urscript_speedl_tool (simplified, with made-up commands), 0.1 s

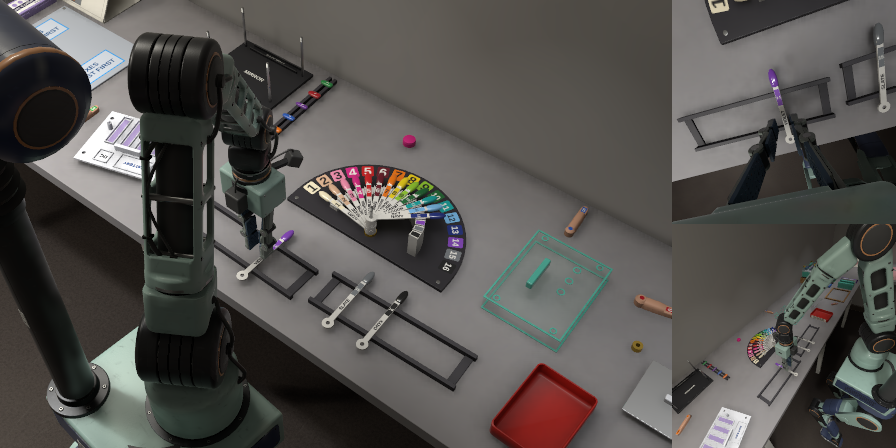R -133 1176 967, 0 100 0, 77 0 -64, 23. Base. Camera 1238, 0 76 65, 100 0 0

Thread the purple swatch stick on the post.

speedl(in_tool([-0.003, 0.000, 0.032, 0.00, 0.00, 0.00]), a=5)
rq_move(212)
set_base([0.000, 0.000, 0.00])
